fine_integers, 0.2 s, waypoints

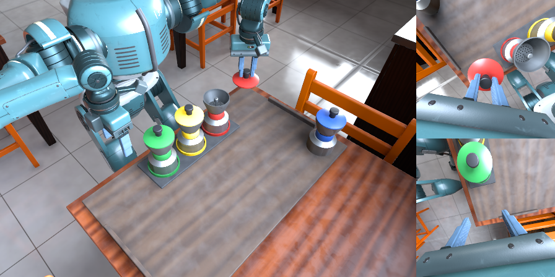R 293 -228 228, 0 0 -100, 100 0 0, 70. L 312 234 194, 0 1 -100, -70 -71 0, 24. Base. Camera 785 -415 793, -46 46 -76, 71 70 0
29292,-22807,22784,-22168,-22232,49,7028,31164,23437,19361,-29034,11878,34,2426,0,0,0

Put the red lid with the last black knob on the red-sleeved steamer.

29309,-22825,22750,-22032,-22404,-14,7028,30295,18496,21161,-29180,11910,28,8,32,33,6
